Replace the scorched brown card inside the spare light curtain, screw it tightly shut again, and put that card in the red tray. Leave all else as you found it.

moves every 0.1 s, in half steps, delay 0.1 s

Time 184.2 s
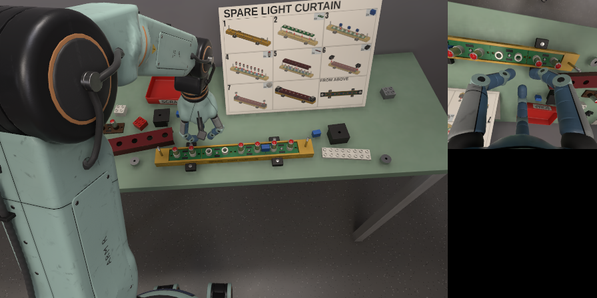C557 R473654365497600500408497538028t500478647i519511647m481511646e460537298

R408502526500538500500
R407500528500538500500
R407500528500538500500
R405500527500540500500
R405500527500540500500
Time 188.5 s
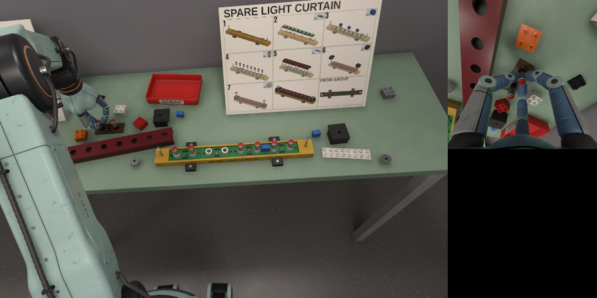C557 R393668388500600500496500600012t500486647i511506647m487507647e426560321

R500466500
R500456500
R503450499
R505444498
R522448494
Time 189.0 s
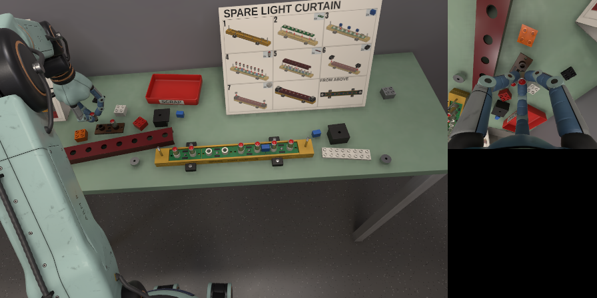C557 R393657388500600501496499600012t500486646i511506647m487507646e428556318

R549462485
R573478477
R586492472
R593498470
R597500467
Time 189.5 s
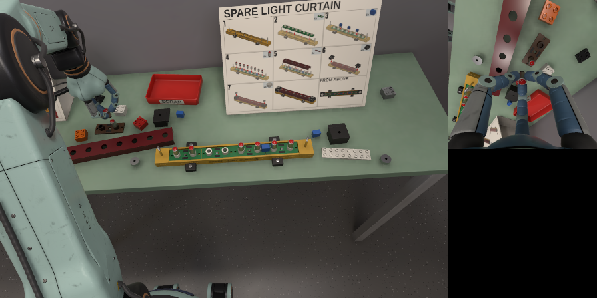C557 R411650382500600501496499600012t500486646i511506647m487507646e436547310

R594500468
R599500468
R599500468
R596500469
R594500468
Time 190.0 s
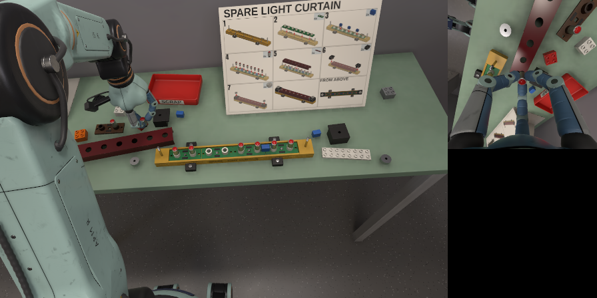C557 R438650374499600501496499600012t500486646i511506647m487507646e447539302

R596500469
R599498468
R599498468
R594502468
R586508472
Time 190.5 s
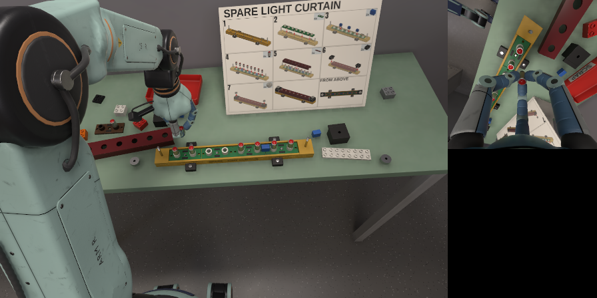C557 R465650365499600501496499600012t500486646i511506647m487507646e455535295

R569522478
R542544486i493497497m506495497
R519552495
R504542500
R500526500
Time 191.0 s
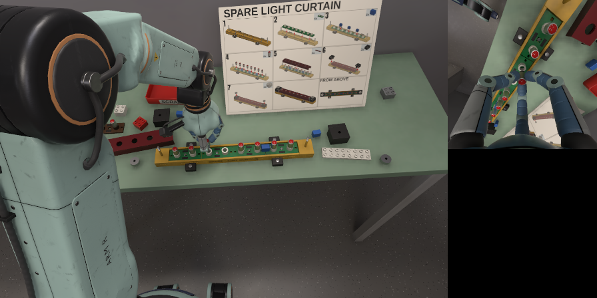C557 R478659360500600500496500600012t500486646i511507647m487507647e461537298

hold
R500502500
hold
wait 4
R500502500
R500504500501502498500
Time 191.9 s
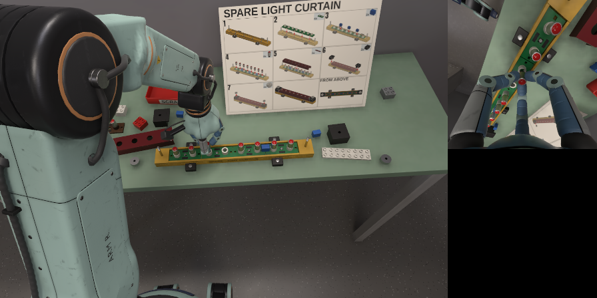C557 R478661360500600500496500600012t500486646i511507647m487507647e461538300

R500504500
R500504500500500500500
R500508500
R500512500
R500514500
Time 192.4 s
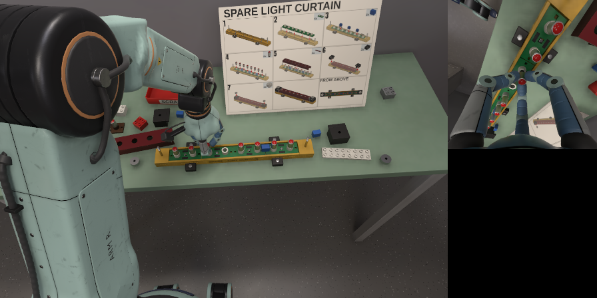C557 R478663360501600501497499600012t500486646i511507647m487507647e461538300

R500512500
R500508500
hold
Ri494495496m507496496
hold
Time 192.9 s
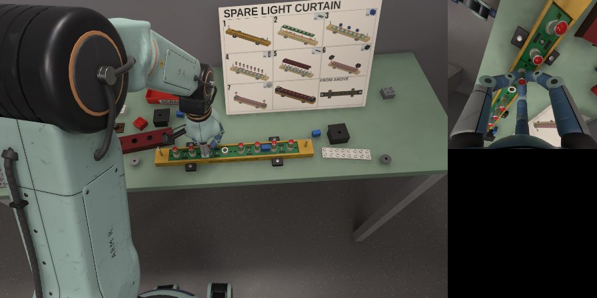C557 R478665360501600501497499600012t500486646i511507647m487507647e461539302

hold
Rt500503499i497498499m503498499
Rt500501500i500501500m500500501
Rt500498500i502502500m498501500
Rt500496500i503502500m496502500
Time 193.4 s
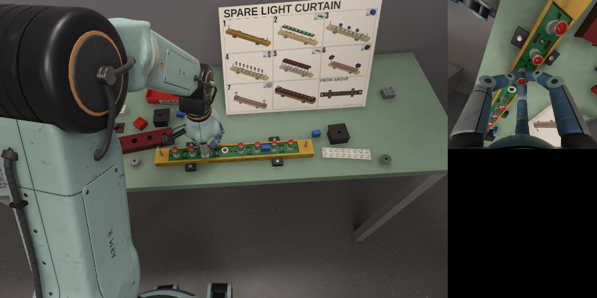C557 R478665360501600501497499600013t500486647i512507647m486508647e461539302

Rt500492500i507504500m493504500
Rm495503500
Rt500496500m498502500
Rt500499500
hold
hold
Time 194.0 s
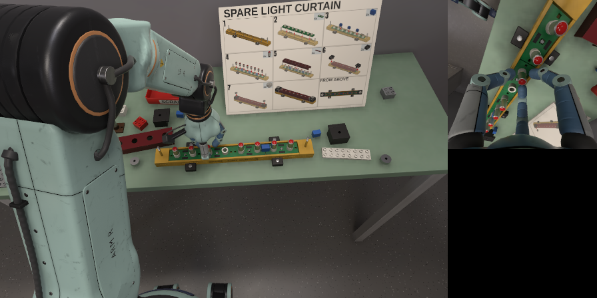C557 R478665360501600501497499600029t500478647i519511647m481511647e461539302

R500486500
R498468499
R488450504
R475442509
R449460521
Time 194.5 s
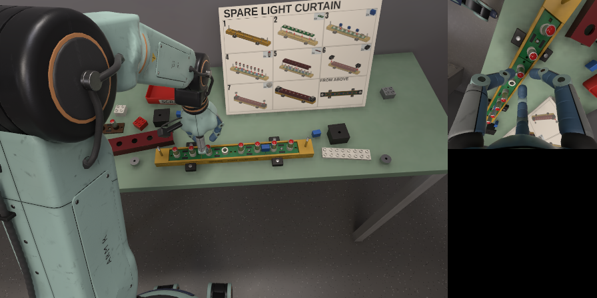C557 R476657361501600501497499600029t500478647i519511647m481511647e460537298

R424484530
R408498537
R401500539
R401500539
R399500538
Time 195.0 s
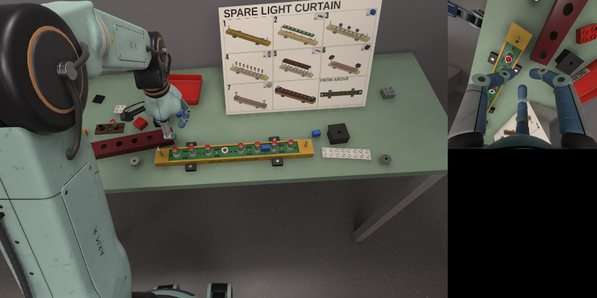C557 R453653370501600501497500600029t500478647i519511647m481511647e453537299

R401500539
R401502539
R401502539
R401500539
R402500537
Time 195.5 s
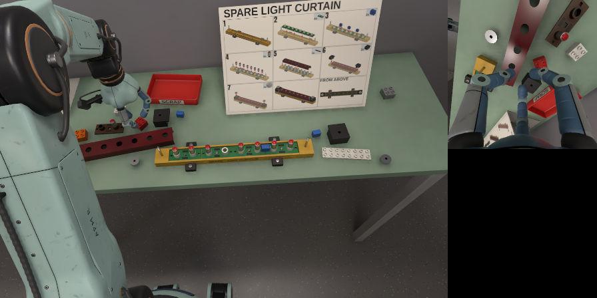C557 R426653380501600500497500600029t500478647i519511647m481511647e444543308

R407504534500500504500
R422522529
R444538523
R471540512
R490536505
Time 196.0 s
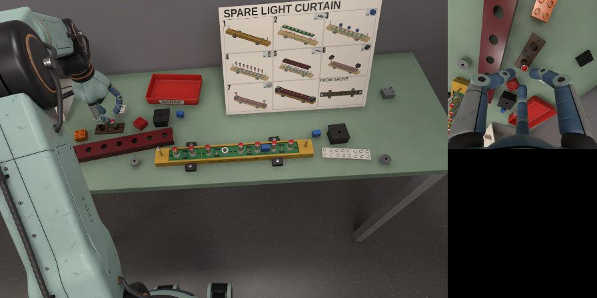C557 R405659388500600500497500600029t500478647i519511647m481511647e434553317

R500520500
hold
hold
hold
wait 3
R500512500
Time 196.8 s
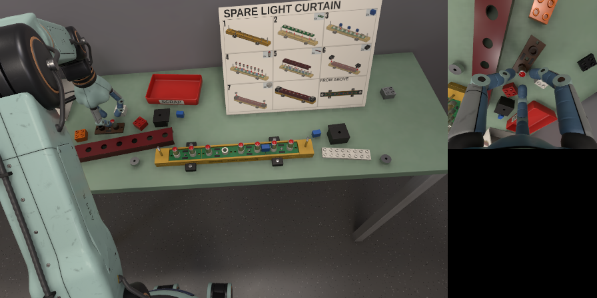C557 R404663388499600500497499600029t500478647i519511647m481511647e433555318

R500522500
R500526500
R500522500
R500512500
hold
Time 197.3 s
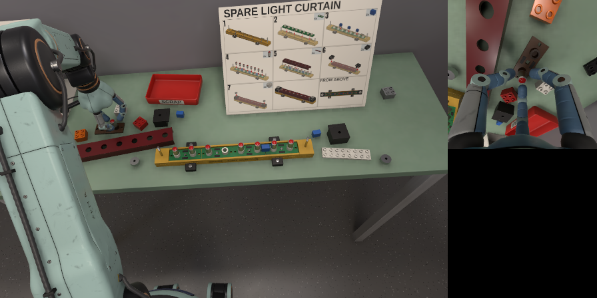C557 R404668388499600500497500600029t500478647i519511647m481511647e432557320

hold
Rt500506500i495497500m505497500
hold
Rt500506500i495497500m505497500
Rt500506500i495497500m505497500
Rt500506500i495497500m505497500
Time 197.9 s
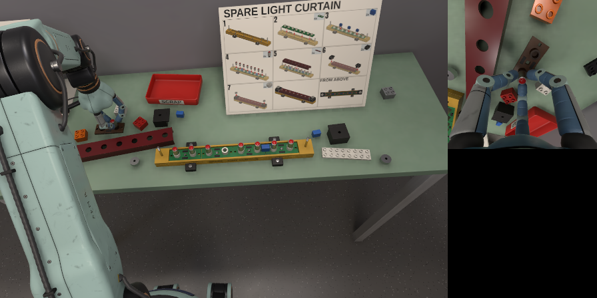C557 R404668388499600501497499600017t500484647i514509647m486508647e432557320

Rt500506500i495497500m505497500
R500502500t500503498i496497497m504497497
Rt500506496i492495495m508495495
R500500500
R500488500
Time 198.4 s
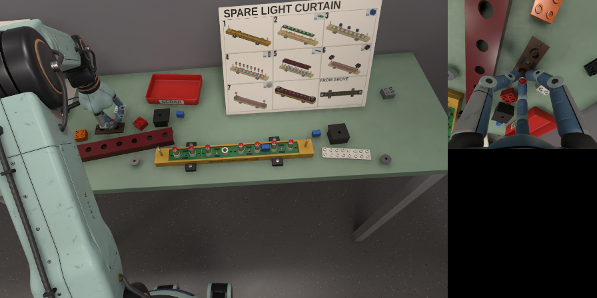C557 R404668388499600501497499600012t500487647i512507647m488507647e432557320

R500472500
R500460500
R500452500
R503446499
R510444497
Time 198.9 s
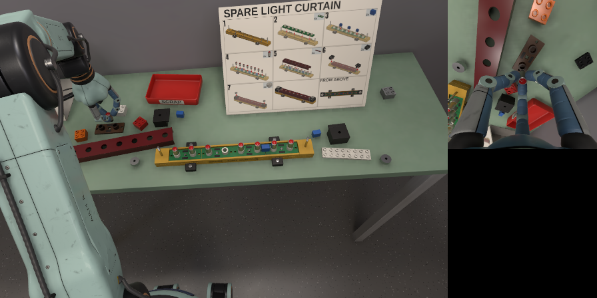C557 R404658388499600501497499600012t500487647i512507647m488507647e433554317

R532456489498500499500
R559470480
R583484475
R593494470
R596498469
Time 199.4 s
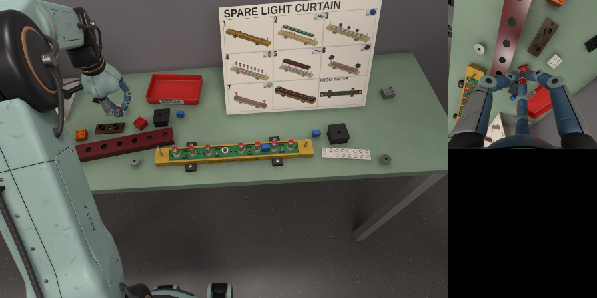C557 R419650384499600500496500600012t500487647i512507647m488507647e440546310

R597500467
R599500468
R598500470
R596500469
R596500469
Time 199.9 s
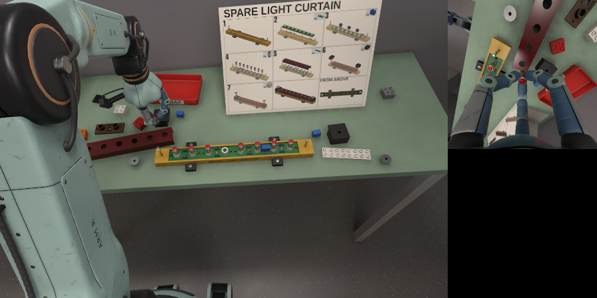C557 R446650375499600500496500600012t500487647i512507647m488507647e450539302

R599500468
R596500469
R599500468
R599500468
R592504469
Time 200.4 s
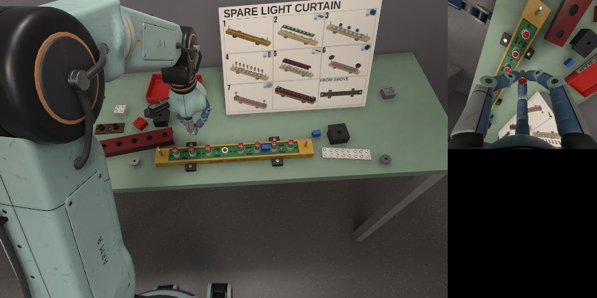C557 R474650366499600500496500600012t500487647i512507647m488507647e458536297

R581512474
R557534481
R529552492
R510548497
R503536499
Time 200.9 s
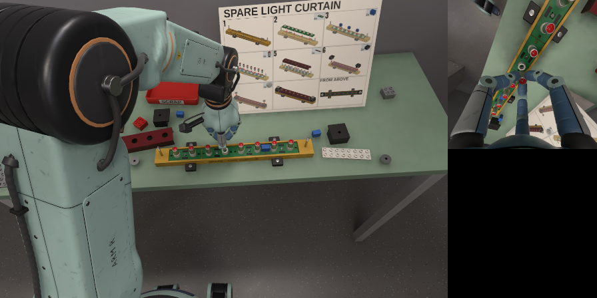C557 R490658361499600500497500600012t500487647i512507647m488507647e465538299

R500518500
hold
R498500499
hold
hold
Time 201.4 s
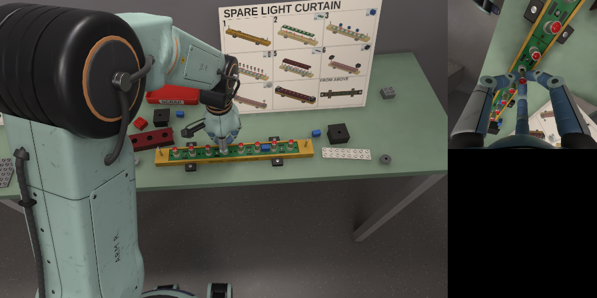C557 R489661361500600500497500600012t500487647i512507647m488507647e466540301

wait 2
R501502498502500501500
R501504498504500501500
R501504498
R500504500
R500508500
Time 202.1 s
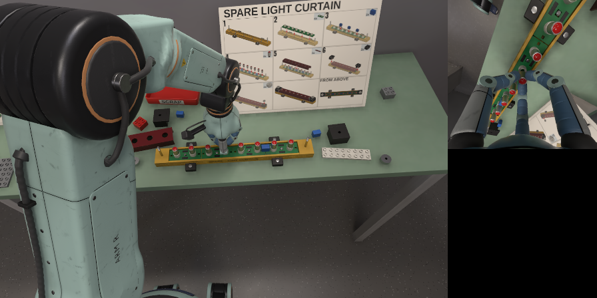C557 R490662360499600502497498600012t500487647i512507647m488507647e466539301

R500512500
R500514500
R500512500
R500508500
hold
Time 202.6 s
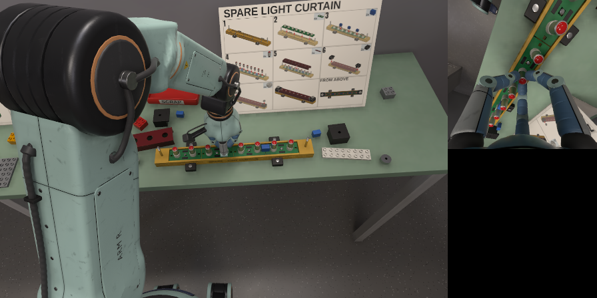C557 R490665360499600501497499600012t500487647i512507647m488507647e466541302

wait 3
Rt500503499i496498498m504498498
Rt500501500i499500500m501500500
Rt500498500i502501500m498501500
Rt500496500i504502500m496502500
Rt500491499i507504499m493504499
hold
Rt500496500i503502500m496502500
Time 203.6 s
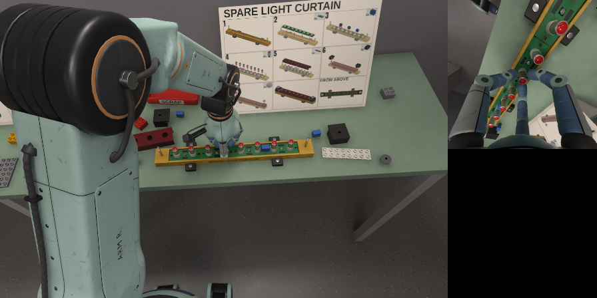C557 R490665360499600502497498600024t500480647i517510647m483510647e466541303

hold
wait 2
R500488500t500494500i505503500m495503500
R502472501t500491500i508504500m492505500
R507454503m493504500
R519446505500498500500
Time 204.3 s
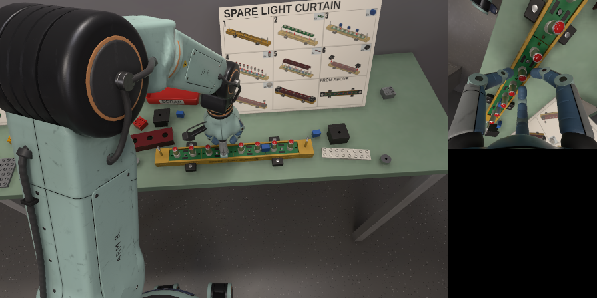C557 R490662361499600502497498600038t500472647i523513647m477514647e466539301

R545460511500496500500i502501500
R571480517500494500500
R586494523498494499500
R594500524498494499500
R596502525500494500500
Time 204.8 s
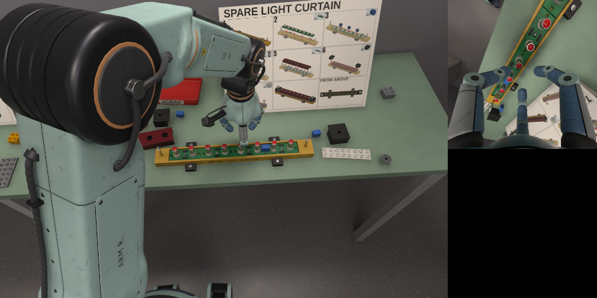C557 R504653364499600501492499600047t500469647i527516647m473516647e470540301

R596500525501494498500
R594500524499492497500
R594500524499492497500
R596502525501494498500
R594502524501494498500
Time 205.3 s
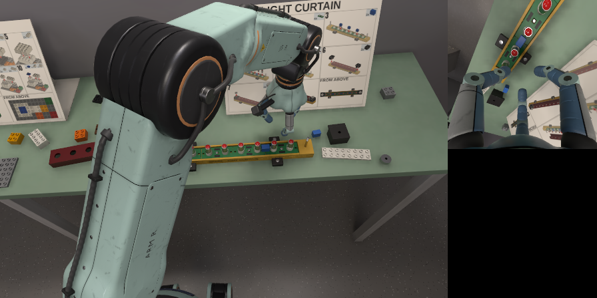C557 R531654371499600500486500599047t500469647i527516647m473516647e485551309

R588504522501494498500
R578512520501494498500
R556534516
R531552508501498498500
R511546504
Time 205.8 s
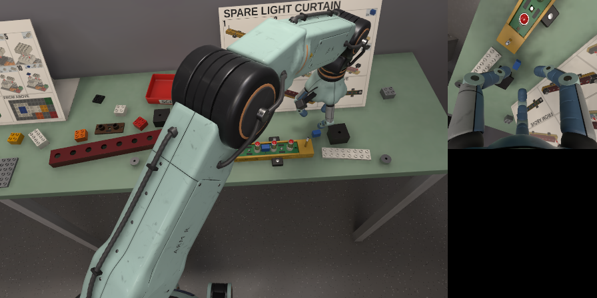C557 R553658377499600500481500598047t500469647i527516647m473516647e499566315

R502532501
R498516499
R498506499500500500500
hold
hold
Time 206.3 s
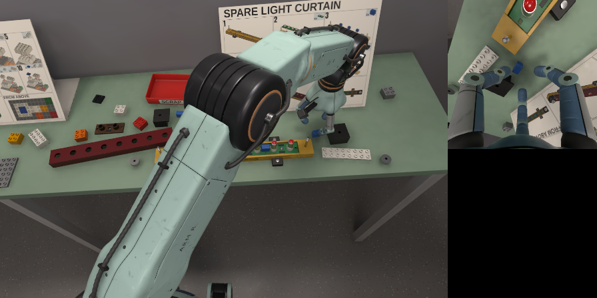C557 R554665377500600500480500598047t500469647i527516647m473516647e500570317

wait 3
Rt500499500i494497502m506497502
hold
Rm506497502
Ri494497501m506496501
Ri494496501m506496501
Ri493496500m507495500
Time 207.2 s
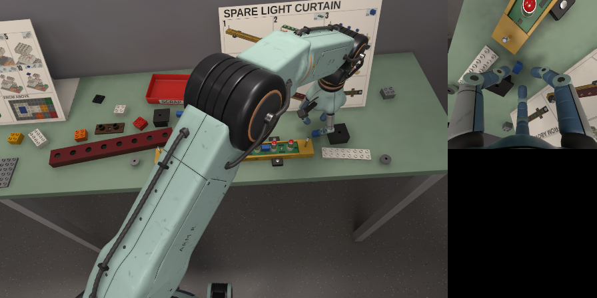C557 R554665377500600500480500598038t500468647i521512649m479512649e500570317

Ri491495498m509495498
Ri490494497m510494497
hold
hold
hold
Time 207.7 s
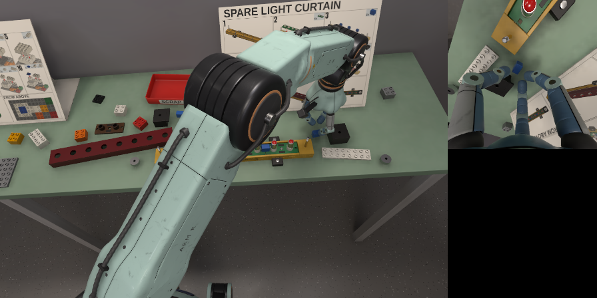C557 R554665377500600500480500598019t500468647i509505647m491505647e500570317

R500514500500502500500
R500528500500504500500
R500534500
R498530499
R498518499
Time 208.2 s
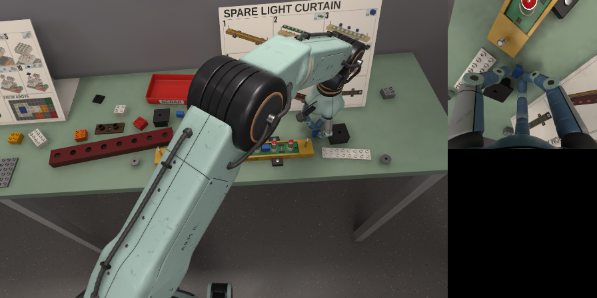C557 R554670377500600500482500598017t500468647i508504647m492504647e501572318

hold
hold
Rt500506500i496498500m504498500
hold
Rt500506499
Rt500506500
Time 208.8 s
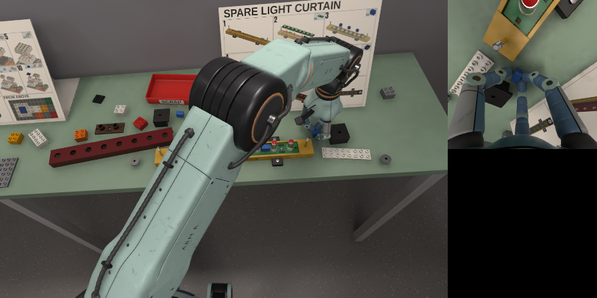C557 R554672377500600500482500598012t500472647i507503648m493503648e501573318

Rt500505500
Rt500501499i495498497m506498497
Rt500503498i491495495m509495495
hold
Rt500504498i491495495m509495495
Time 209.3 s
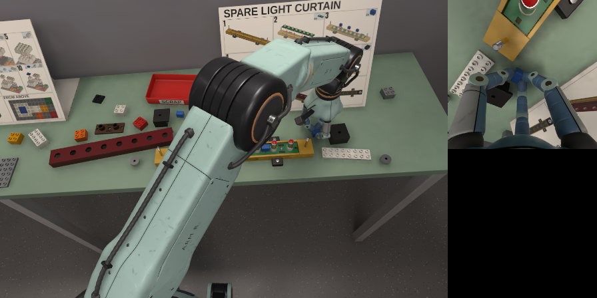C557 R554672377500600500482500598009t500475646i506503648m494503648e501572318

hold
Rm509496495
Rt500504499
hold
R500498500
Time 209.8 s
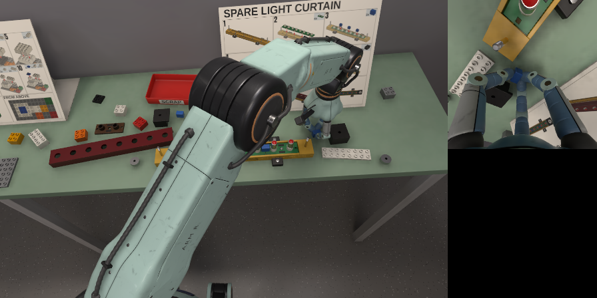C557 R554672377500600500482500598009t500475646i506502648m494502648e501573318

R500486500
R500472500
R500458500
R500448500
R500444500
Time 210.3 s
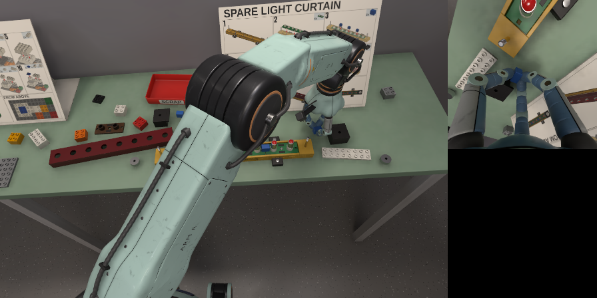C557 R554666377500600500482500598009t500475646i506502648m494502648e500570317

R496446499
R472450493500502500500
R445460487500504500500
R419476483500506500500
R401492478500508500500
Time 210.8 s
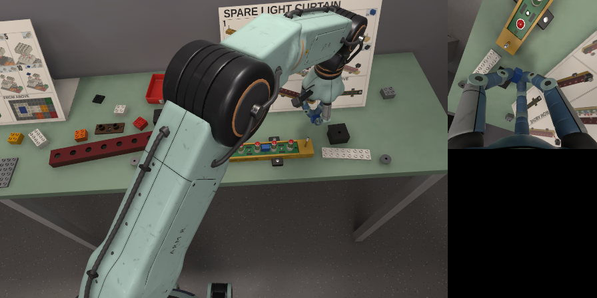C557 R548653376500600501483499599009t500475646i506502648m494502648e494560313

R397498477499510502500
R395498476499510502500
R394500475500508500500
R395500476500508500500
R397500477501508503500
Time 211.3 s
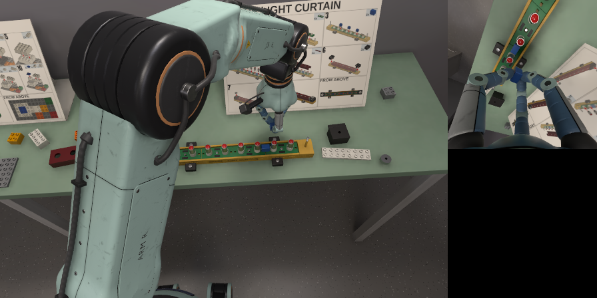C557 R519652369501600501491499600009t500475646i506502648m494502648e477545305

R401504478501508503500
R421522482499506502500
R445542487499504502500
R472546495
R492536499
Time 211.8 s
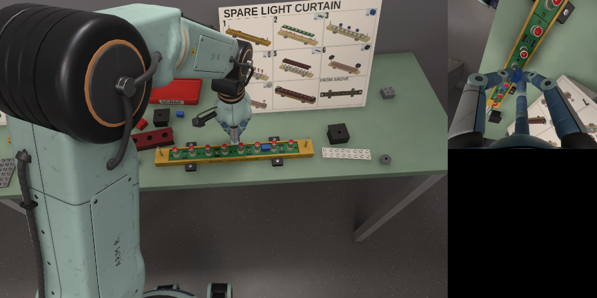C557 R496656364501600502498498600009t500475646i506502648m494502648e467539300

R500520500
hold
hold
R500500500
hold
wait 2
